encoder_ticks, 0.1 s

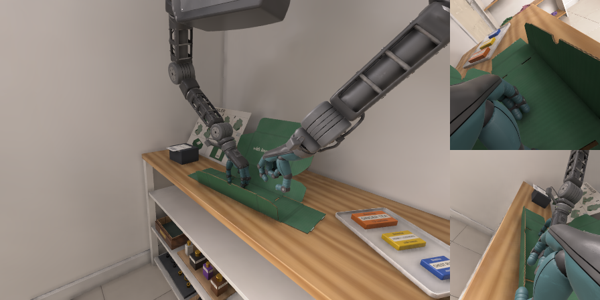R joints -48 66 -60 108 69 23 -71, -102 -226 923, 0 7 -100, 41 91 6, 22, tips 17 21 107, 17 72 108, 6 44 74, -10 41 66. L joints 21 27 -108 83 16 -15 -1, 86 6 797, 0 -1 -100, 13 99 -1, 53, tips 15 -12 124, 23 -82 126, 6 -79 125, -10 -41 63. Torso joints 721. Base. Camera -619 -440 1185, 78 56 -29, 59 -81 3
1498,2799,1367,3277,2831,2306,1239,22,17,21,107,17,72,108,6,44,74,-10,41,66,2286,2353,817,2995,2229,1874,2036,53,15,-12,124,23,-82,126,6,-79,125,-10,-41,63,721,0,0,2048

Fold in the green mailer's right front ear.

1411,2794,1467,3279,2789,2283,1255,23,17,21,107,16,73,108,6,44,75,-10,41,66,2281,2349,819,2979,2224,1877,2035,38,16,-15,124,24,-80,125,6,-79,125,-10,-41,62,719,0,0,2048
